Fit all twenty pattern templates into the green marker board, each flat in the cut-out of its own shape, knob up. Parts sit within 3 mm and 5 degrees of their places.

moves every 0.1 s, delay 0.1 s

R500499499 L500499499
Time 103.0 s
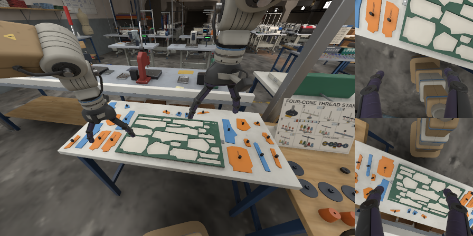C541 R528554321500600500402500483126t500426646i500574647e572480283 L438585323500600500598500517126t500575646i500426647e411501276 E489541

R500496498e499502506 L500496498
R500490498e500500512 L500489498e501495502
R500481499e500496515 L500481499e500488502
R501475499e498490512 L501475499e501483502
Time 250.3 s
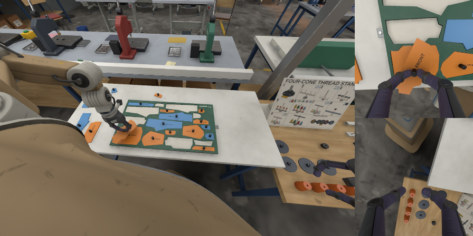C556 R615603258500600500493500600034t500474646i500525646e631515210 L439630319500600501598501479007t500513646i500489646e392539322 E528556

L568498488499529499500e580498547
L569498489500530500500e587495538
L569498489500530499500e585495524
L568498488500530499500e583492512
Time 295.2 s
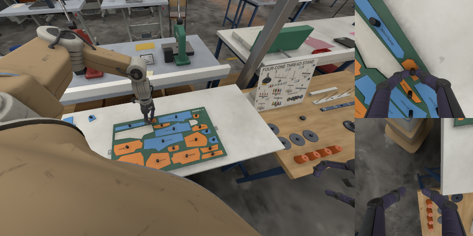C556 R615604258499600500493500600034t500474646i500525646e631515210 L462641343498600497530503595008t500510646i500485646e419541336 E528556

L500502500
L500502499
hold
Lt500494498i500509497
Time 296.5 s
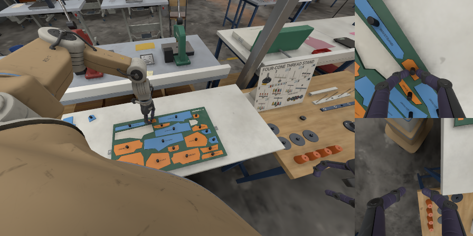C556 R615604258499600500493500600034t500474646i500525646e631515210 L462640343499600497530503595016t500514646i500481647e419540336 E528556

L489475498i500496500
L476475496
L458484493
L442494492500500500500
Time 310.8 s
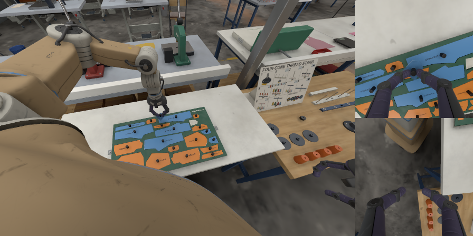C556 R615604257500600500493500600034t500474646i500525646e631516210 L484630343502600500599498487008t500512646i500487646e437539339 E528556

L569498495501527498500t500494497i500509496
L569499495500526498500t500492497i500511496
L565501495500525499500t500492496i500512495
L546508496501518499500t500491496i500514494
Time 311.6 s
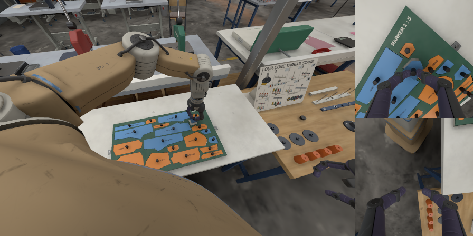C556 R614604258499600500493500600034t500474646i500525646e631515210 L523637340504600498579496439007t500511645i500488646e474544328 E528556

L498502499t500495498i500508497
Lt500496499i500506498
hold
hold
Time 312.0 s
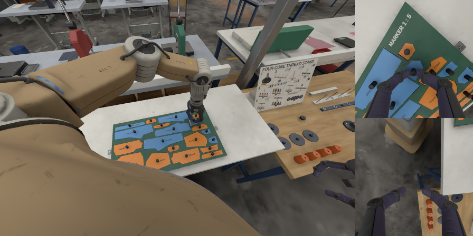C556 R614604257499600500493500600034t500474646i500525646e631515210 L523639341504600498579496439008t500512646i500487646e474544329 E528556

Lt500495498
hold
L497499500
hold
L497499499
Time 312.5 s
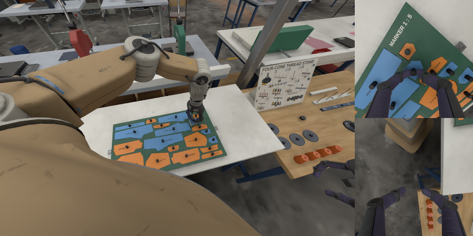C556 R614604257499600500493500600034t500474646i500525646e631515210 L523639341504600498580496440008t500512646i500487646e473544329 E528556

hold
L498498499
L498498499500501501500
L498499498501502501500
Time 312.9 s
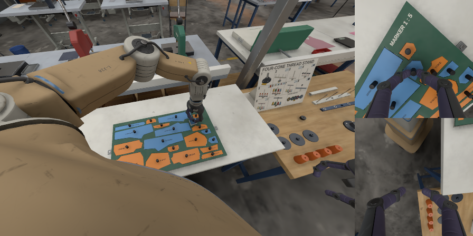C556 R614604257499600500493500600034t500474646i500525646e631515210 L523639341504600498579496439008t500512646i500487646e474544329 E528556

L498501497501502500500
L497502498501502500500
L497502499
L498502499500500500500
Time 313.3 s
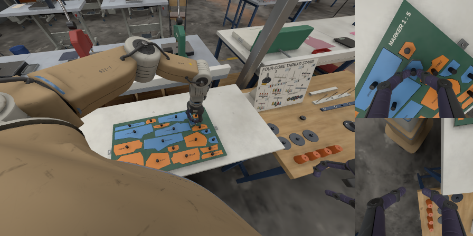C556 R614604257499600500493500600034t500474646i500525646e631515210 L522640340503600499578497437008t500512646i500487646e474545328 E528556

L499503499
L499503499
hold
L498500499
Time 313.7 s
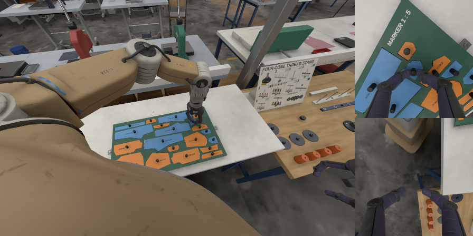C556 R614604257499600500493500600034t500474646i500525646e631515210 L522641340503600499578497437008t500512646i500487646e474546328 E528556

hold
hold
L498498499t500496498i500505498
L498497499t500499499i500502499
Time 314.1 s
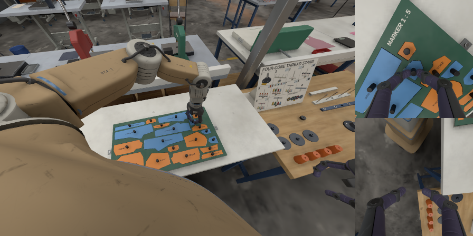C556 R614604257499600500493500600034t500474646i500525646e631515210 L522642340503600499578497437008t500512646i500487646e474546328 E528556

L498496499t500501500i500499500
L498494499t500503500i500497500
L499488500t500505500i500495500
L498480500t500513500i500488500
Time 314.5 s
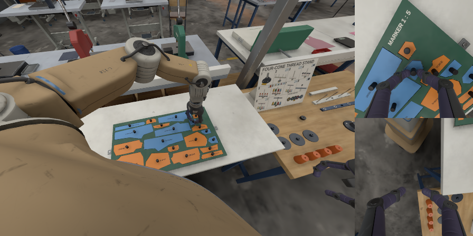C556 R614604257499600500493500600034t500474646i500525646e631515210 L522639340503600499578497437014t500515646i500484646e474544329 E528556

L497471499t500511500i500491500
L495465498t500507500
L488460499e488471508
L481457498500500501500i500499500e484462507
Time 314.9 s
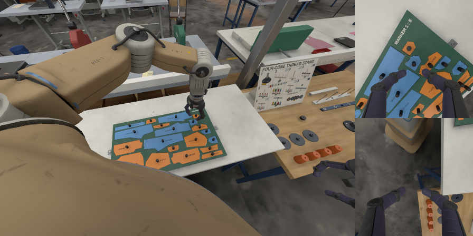C556 R614604257499600500493500600034t500474646i500525646e631515210 L520625340503600500578497437033t500526646i500476646e469534332 E528556

L476457498e482460505
L474457497500500502500e480461503
L473457497e478464501
L474459498499500502500e478464498
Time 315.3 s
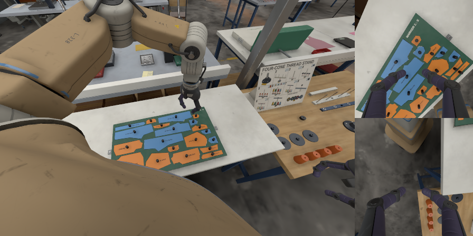C556 R614604257499600500493500600034t500474646i500525646e631516210 L511608339502600501578499437034t500526646i500475646e459518334 E528556

L477465498e483468495
L481470498e486474495
L485477498
L489484499
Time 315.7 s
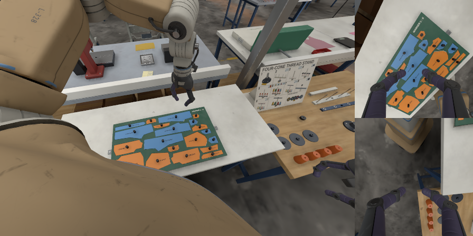C556 R614604258499600500493500600034t500474646i500525646e631516210 L503596339501600500578499437034t500526646i500475646e452507333 E528556

L494491499500500501500
hold
hold
hold
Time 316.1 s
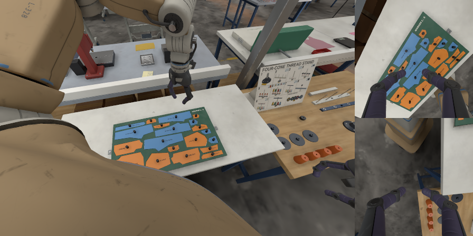C556 R614604258499600500493500600034t500474646i500525646e631516210 L502594339500600500578500437034t500526646i500475646e451506332 E528556

hold
hold
hold
hold
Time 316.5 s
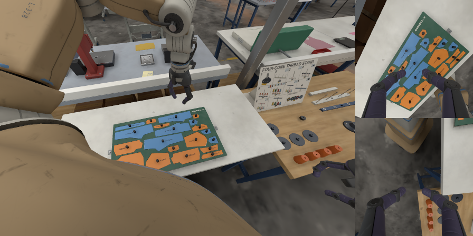C556 R614604257499600500493500600034t500474646i500525646e631516210 L502594339500600500578500437034t500526646i500475646e451506332 E528556

hold
hold
hold
hold
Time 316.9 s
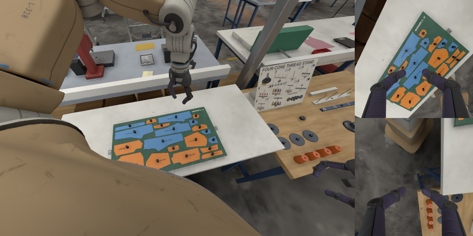C556 R614604257499600500493500600034t500474646i500525646e631516210 L502594339500600500578500437034t500526646i500475646e451506332 E528556

done
